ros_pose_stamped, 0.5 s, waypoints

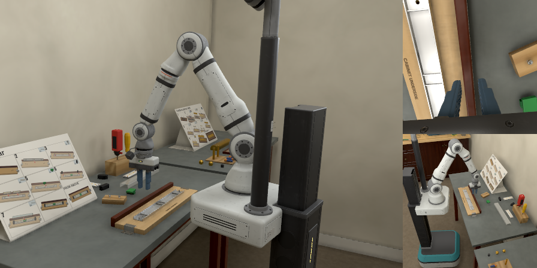R 434 140 88, -1 0 -100, 97 22 -1, 24. Base. Camera -566 1136 587, 58 -79 -20, -80 -59 3
pose: {position: {x: 0.4339, y: 0.1401, z: 0.0875}, orientation: {x: -0.623, y: -0.782, z: 0.003, w: 0.002}}
gripper: {position: 0.0240}
base: {forward: 0.0000, left: 0.0000, turn_left: 0.000}

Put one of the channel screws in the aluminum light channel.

pose: {position: {x: 0.5387, y: 0.1770, z: 0.0697}, orientation: {x: -0.623, y: -0.782, z: 0.003, w: 0.002}}
base: {forward: -0.0001, left: 0.0000, turn_left: 0.000}
